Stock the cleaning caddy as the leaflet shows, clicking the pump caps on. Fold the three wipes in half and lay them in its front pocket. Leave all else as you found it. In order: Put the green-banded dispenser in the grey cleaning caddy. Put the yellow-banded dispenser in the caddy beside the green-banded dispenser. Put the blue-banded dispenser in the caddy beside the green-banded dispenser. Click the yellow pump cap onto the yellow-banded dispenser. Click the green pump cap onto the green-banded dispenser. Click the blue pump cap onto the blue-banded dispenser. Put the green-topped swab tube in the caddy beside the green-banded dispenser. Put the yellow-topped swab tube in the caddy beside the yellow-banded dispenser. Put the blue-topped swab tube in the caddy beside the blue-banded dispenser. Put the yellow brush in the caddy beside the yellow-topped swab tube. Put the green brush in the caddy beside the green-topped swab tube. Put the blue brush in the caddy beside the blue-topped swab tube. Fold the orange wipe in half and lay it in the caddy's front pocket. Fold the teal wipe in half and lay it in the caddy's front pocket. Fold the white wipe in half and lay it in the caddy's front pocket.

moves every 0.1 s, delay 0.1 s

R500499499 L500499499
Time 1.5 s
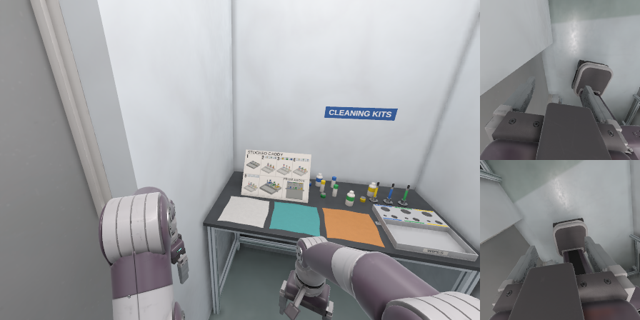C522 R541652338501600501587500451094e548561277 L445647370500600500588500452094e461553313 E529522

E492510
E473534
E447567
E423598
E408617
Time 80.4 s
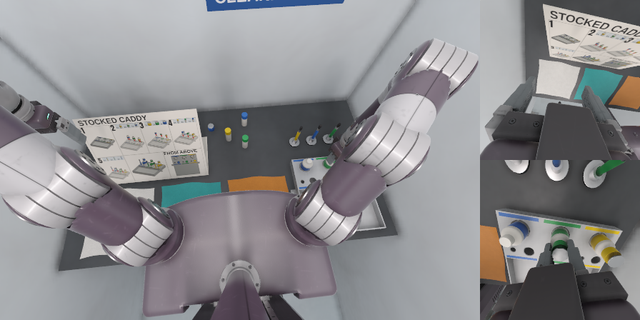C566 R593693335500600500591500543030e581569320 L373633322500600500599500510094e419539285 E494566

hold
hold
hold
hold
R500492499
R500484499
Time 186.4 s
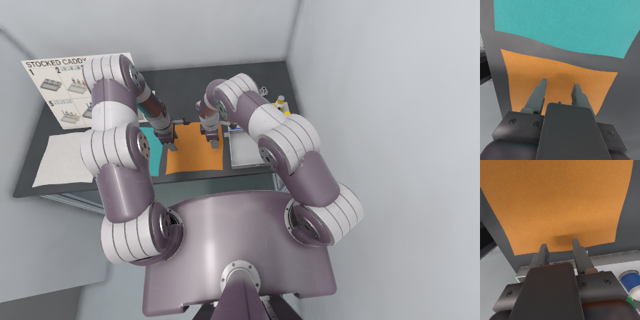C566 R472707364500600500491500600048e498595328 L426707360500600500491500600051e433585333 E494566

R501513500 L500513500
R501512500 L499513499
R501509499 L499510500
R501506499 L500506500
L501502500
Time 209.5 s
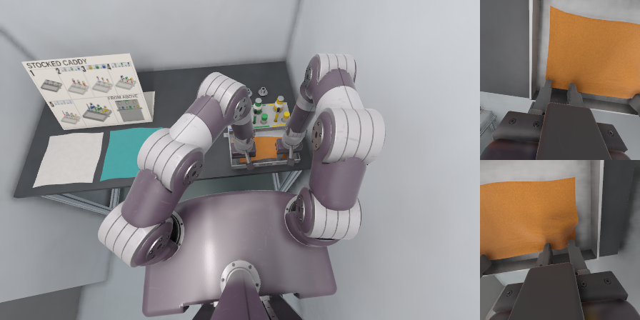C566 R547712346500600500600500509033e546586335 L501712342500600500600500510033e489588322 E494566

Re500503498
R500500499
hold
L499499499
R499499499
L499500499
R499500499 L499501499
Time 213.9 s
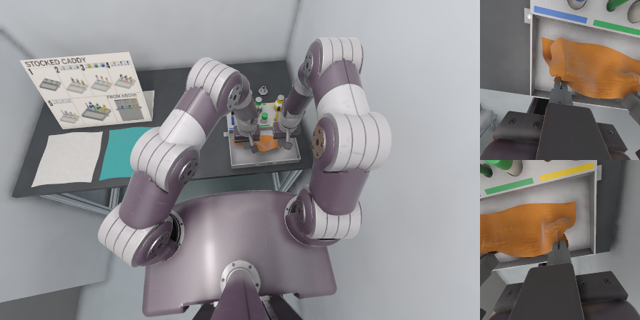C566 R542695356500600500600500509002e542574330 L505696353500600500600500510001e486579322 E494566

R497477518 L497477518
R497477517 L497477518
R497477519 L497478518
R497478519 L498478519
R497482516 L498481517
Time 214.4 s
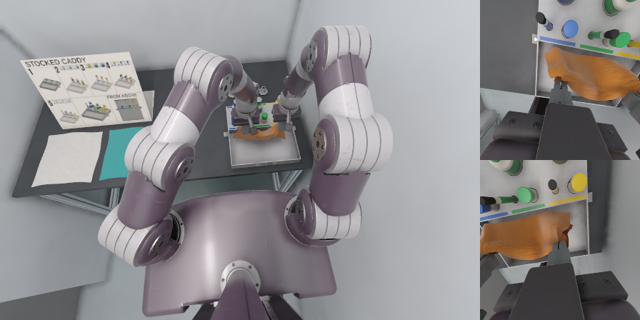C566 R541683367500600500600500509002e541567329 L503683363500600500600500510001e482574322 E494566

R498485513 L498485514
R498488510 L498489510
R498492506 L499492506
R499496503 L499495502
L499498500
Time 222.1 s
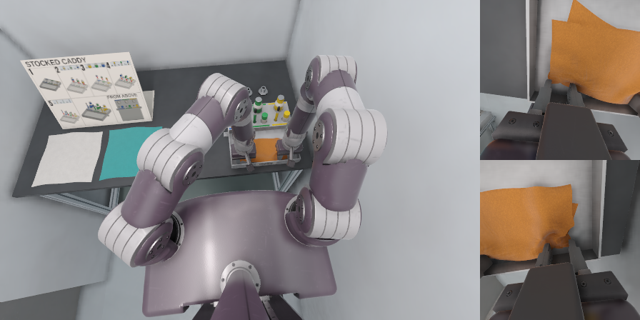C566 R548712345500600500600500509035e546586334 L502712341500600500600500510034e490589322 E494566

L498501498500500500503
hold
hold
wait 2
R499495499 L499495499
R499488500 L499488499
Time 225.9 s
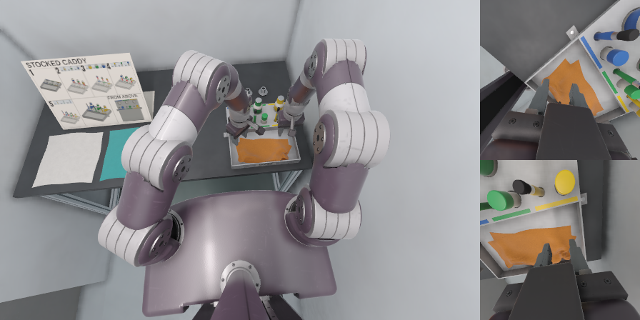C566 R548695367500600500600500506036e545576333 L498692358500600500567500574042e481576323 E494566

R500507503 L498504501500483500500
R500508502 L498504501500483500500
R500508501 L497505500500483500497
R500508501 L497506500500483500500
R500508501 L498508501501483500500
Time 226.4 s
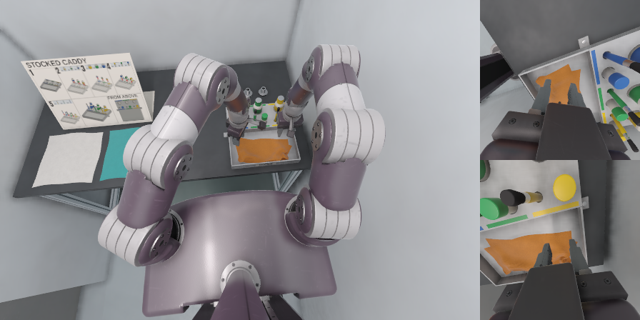C566 R548700369500600500600500505036e546581335 L497695359499600500542501591036e480579324 E494566

R500508501 L498512502501483500500
R500508501500500500497 L497516501500483500497
R500508500 L497517501500485500500
R500506500 L497516501501487500500
R499504500 L498512500501489500500
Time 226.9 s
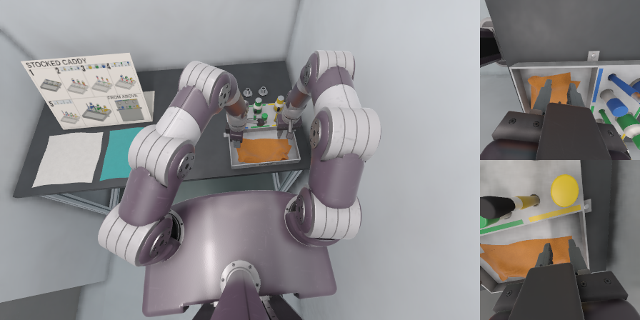C566 R548705370500600500600500505033e546586337 L496703360499600499508501600033e481586327 E494566

R499503499 L498508500500492500500
L499504500
L499501499
hold
hold
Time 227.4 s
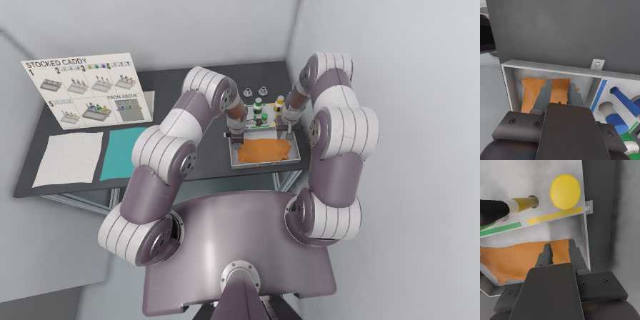C566 R548707370500600500600500505033e546587337 L495707360499600499496501600033e481590328 E494566

R500501499501501500500 L499501499
R500503500501503499500 L499503499501499499500
R500505500500504499500 L498505499
R500507499500505500497 L498506499500499500500
R500508499500505500500 L498507499500498500500
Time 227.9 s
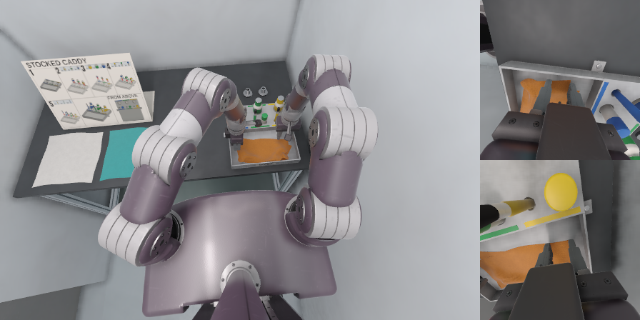C566 R549709370501600500600499500033e546589338 L495709360500600500495500600033e481590328 E494566

R500507500501505500500 L498507498
R500505499501504500500 L498506499501499499500
R500503499500503500500 L499503499501499499500
R500501499500502500500 L499501499
hold
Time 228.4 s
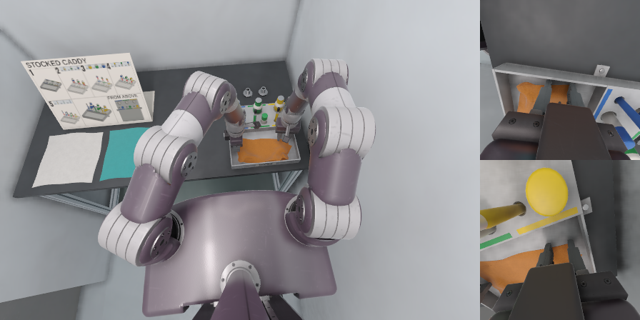C566 R549713370500600500600500492030e546592339 L494712360501600500492500600033e480593329 E494566

hold
R499499499
hold
R499500499 L500500499
R499501498 L501501499
R499502498 L500502499
L499502499500500500497
R500502499 L499502499500500500509
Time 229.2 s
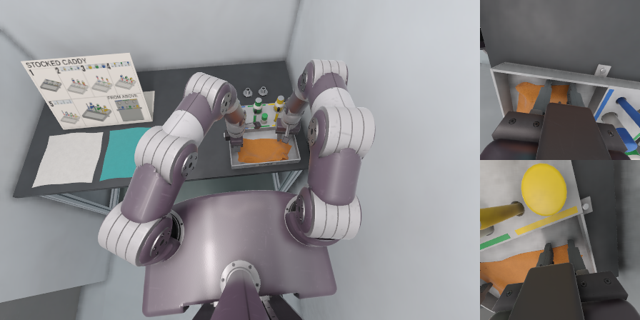C566 R549713370500600500600500492030e546593339 L495713360501600500493500600033e481594329 E494566

L499503499
hold
R499501499500500499496 L499502498500500500496
hold
R498502499500500500495 L499502497500500501495
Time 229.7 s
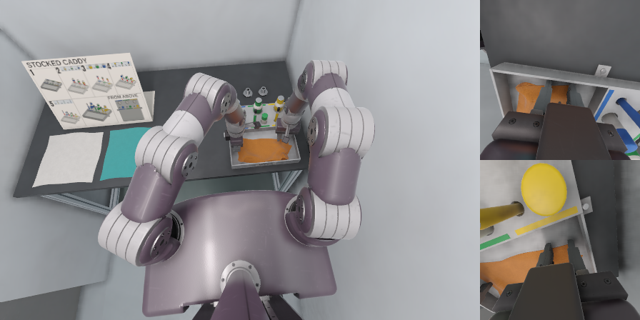C566 R549714370501600500600500492027e546593340 L495713361501600500492500600028e481595330 E494566

R497502499 L499502496
R497501499500500500496 L500502495500500500495
R497501499 L499502495
R497501499500500500495 L499502496500500500496
L499502495
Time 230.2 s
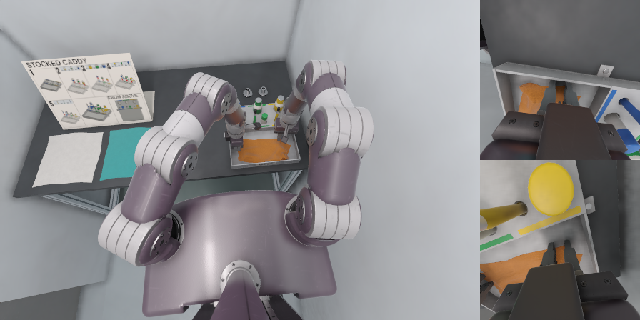C566 R548713370500600500600500492019e546593340 L495713360501600500492500600019e481594329 E494566

R497502498500500500493 L499502495500500501493
R496501498500500500493 L499502495500500501493
R496501499500500500495 L499502496500500500495
R497502499 L499502495
R497502499
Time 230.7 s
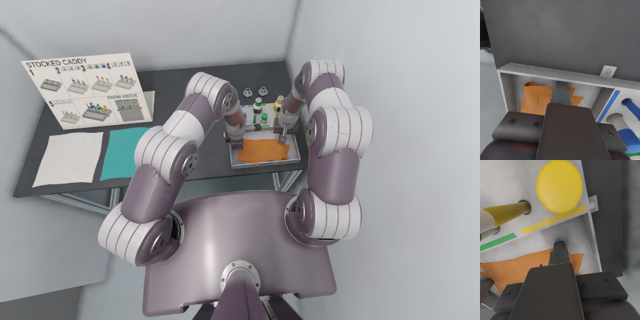C566 R547713370500600500600500492000e545593340 L495713358501600501492499600000e481594329 E494566

R497501499 L499502496
hold
hold
hold
R499500498 L498499498
R499498498 L498497498500501501509
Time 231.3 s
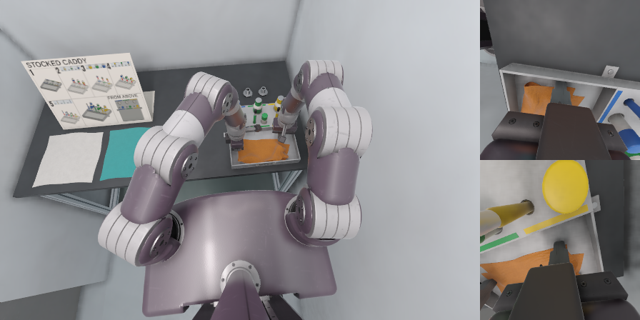C566 R546713371500600500600500492000e544593340 L495713357501600501492499600000e482593329 E494566

R499496498 L499495499
R500493498 L499494498500502500522
R500492498 L499496498500504500500
R499493498 L499498499499506500519
R499494498 L500499499499506500500
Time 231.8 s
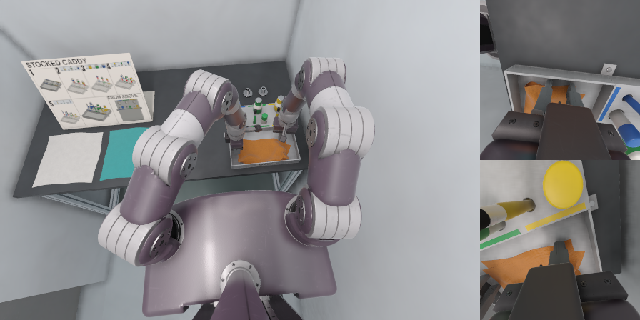C566 R546711370500600500600500492000e544591339 L495712357500600500497500600044e482591328 E494566

R500494499 L499501499500505501500
R500494499 L499503499
R499495499 L499503499500501500500
R499497499 L499502499
hold
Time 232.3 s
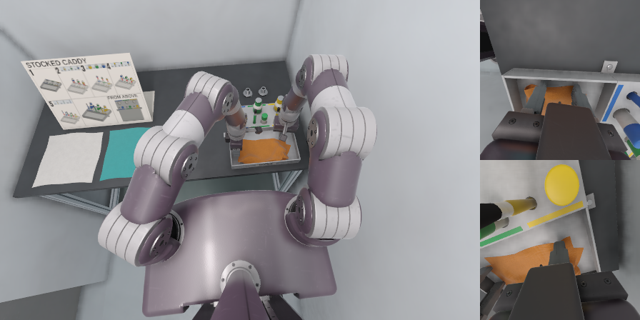C566 R546709370500600500600500492000e544588338 L495713357499600500503500600050e482593328 E494566

hold
hold
R500498498500497500510 L500499499
R500497497500494500509
R500497496500490500500 L500498499500499500500
R500496496500487500506
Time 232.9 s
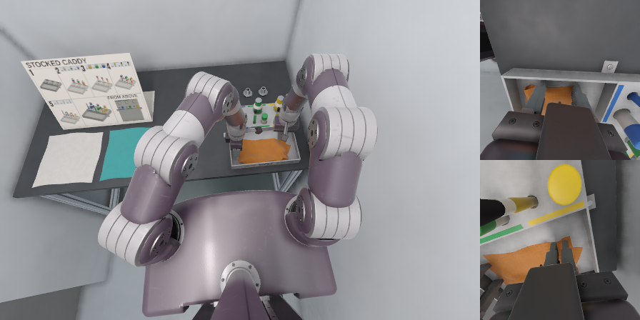C566 R546708369500600500600500496008e544588338 L495713357499600500503500600050e482593328 E494566

R500495496500485500500 L499498499500499500500
R500495496500484500511 L499498499
R500496495500483500500 L499498499501498499500
R500495495500483500506
R500495495500483500500 L499498499500499500500
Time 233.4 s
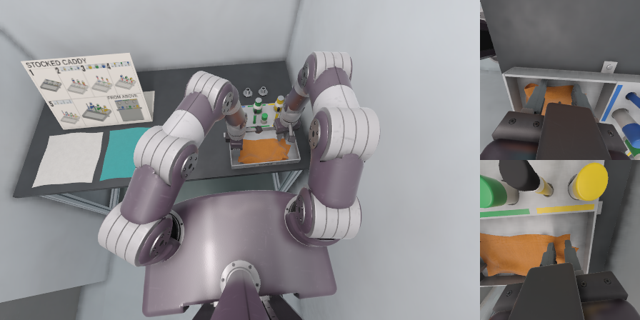C566 R547706367500600500597500525020e545586337 L495712357500600500501500600050e482592328 E494566

R500496495500483500505 L500498499500499500500
R500496495500484500500 L500498499500499500500
R501497496500484500500 L499498499500499500500
R501498496500483500500 L499498499500498500500
R500500497500483500505 L500498499
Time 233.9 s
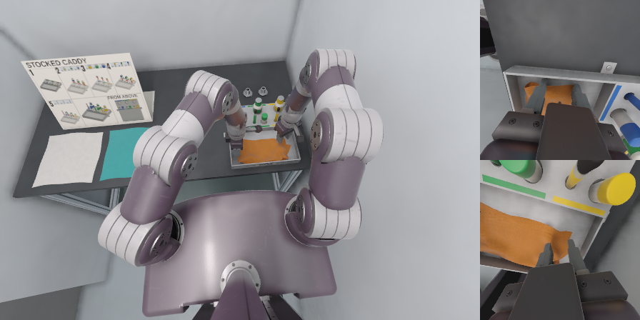C566 R547705365500600500584500554031e545583336 L495712357500600500499500600050e482592328 E494566

R500500497500483500500 L500498499500499500500
R500500497500483500500 L499499500500499500500
R500500497501483500500 L499499499500499500500
R500500497501483500505 L500499499500499500500
R501500496500483500500 L500499499501499500500
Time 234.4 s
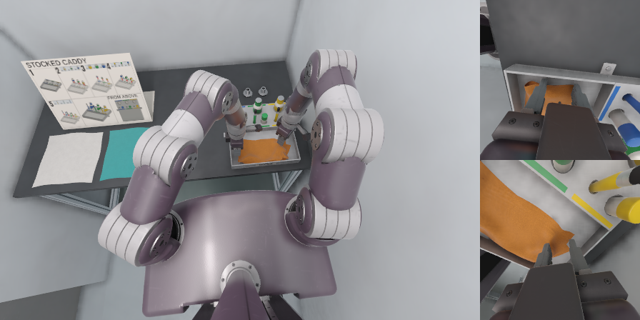C566 R548705364500600500562500579036e546583335 L495711357500600500496500600050e482591328 E494566

R501500496500484500500 L499499499501498500500
R500500497500484500500
R500500497500483500504 L499499499500499500500
R500500497500483500500
R500500497500483500500 L500499499500499499500
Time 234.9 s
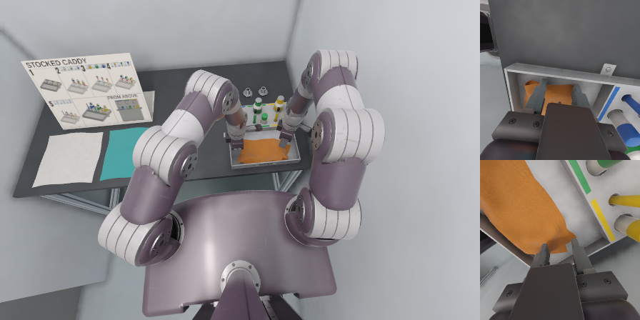C566 R548706363499600500533500594045e546584335 L495711357500600500494500600050e482591328 E494566

R500502498501483500500 L500499499500498499500
R500505499501484500500
R500505499500485500500 L499499499500499500500
R500505499500487500500
R499504499500490499500 L499499499500499500500
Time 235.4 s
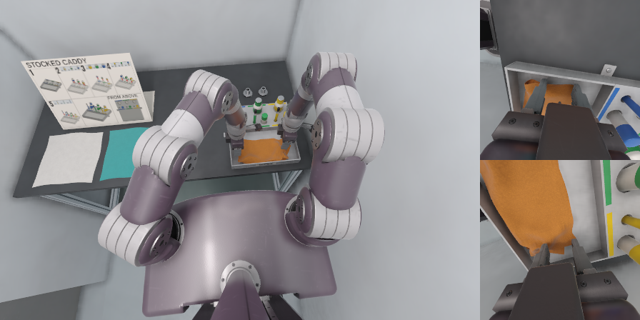C566 R549708362499600500502500600045e547585336 L495711357500600500491500600050e482591328 E494566

R499502499500493499500
R499500499501496500500
hold
R500499499500500500500 L500499499
hold
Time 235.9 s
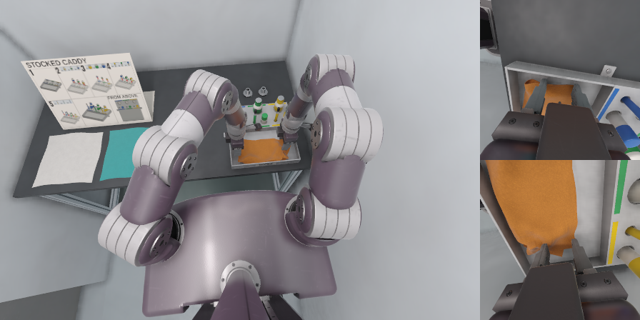C566 R549709362500600501490499600045e546587336 L495711357500600500490500600050e482591328 E494566

hold
R499501500 L499500499
R499503499 L499501499
R498504499 L499502499
R498505499 L500502499
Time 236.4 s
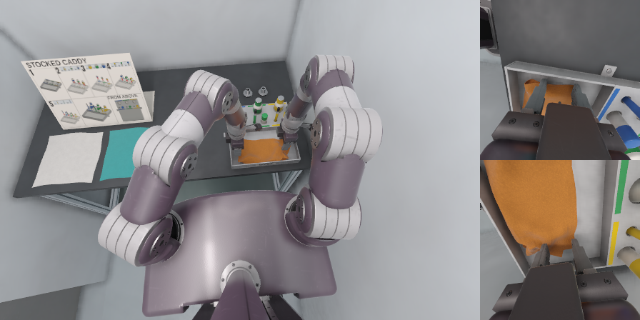C566 R549710362500600500490500600045e546588336 L495712357500600500491500600050e482592328 E494566

R499505499 L500502499
R499503499 L499501500
R499501499
L499500499
hold
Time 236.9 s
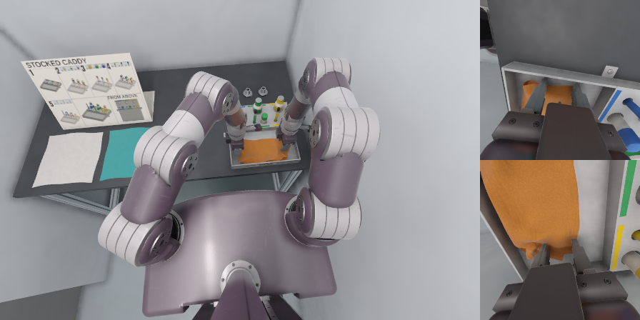C566 R548713362500600500490500600045e546590337 L495713357500600500491500600050e482593328 E494566

hold
hold
R499500499 L500500499
R499501499 L500501499
R499501500 L499502499
R500501500 L499502499
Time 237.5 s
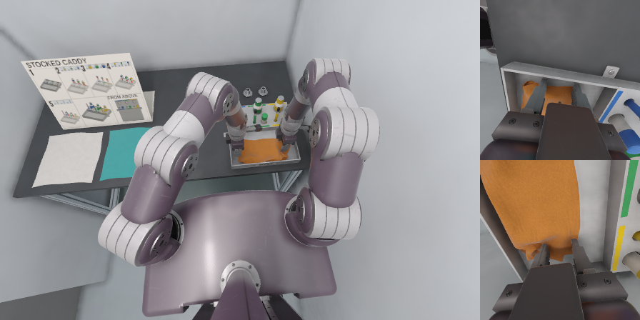C566 R548713362500600500490500600045e546590337 L496713357500600500491500600050e482593328 E494566

R500502499
L499502499
hold
R499501499500500500496 L499502499500500501495
R499502498 L499502498
R500502497501500500495 L499502496500500500492
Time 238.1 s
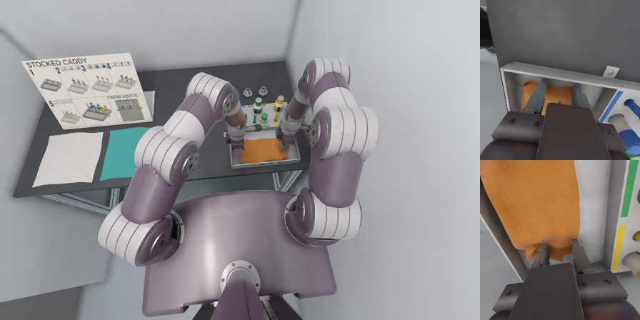C566 R548713363500600499490501600041e546591338 L496713357500600500491500600047e482594329 E494566

R500501496 L499502495
R500502496501500500495 L499502495500500500495
R500502495 L500502494
R500501495500500500495 L500502495500500501495
R500501495 L499502495
